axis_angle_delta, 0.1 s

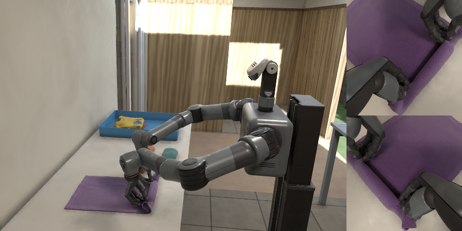R 554 -63 834, -66 0 -75, 72 28 -64, 0, tips 18 45 121, 25 59 125, 6 57 124, -13 52 121. L 546 106 832, -67 -1 -75, -72 25 64, 0, tips 18 -43 121, 25 -60 125, 6 -59 125, -13 -52 121. Base. Camera 312 1264 1605, 10 -95 -30, -99 -11 3

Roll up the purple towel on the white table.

right position: 0.4 0.0 -0.4; rotation: 0.03 -0.99 -0.10 2.3; thumb: 0.3 2.4 -1.3; index: -0.2 -2.1 -0.9; middle: 0.0 -0.8 -0.4; ring: 0.0 0.0 0.0
left position: 0.5 0.0 -0.4; rotation: 0.00 -0.96 -0.30 2.0; thumb: 0.2 -2.6 -1.4; index: -0.2 2.2 -0.9; middle: 0.0 1.0 -0.5; ring: 0.0 0.0 0.0
base: 0.0 0.0 0.0
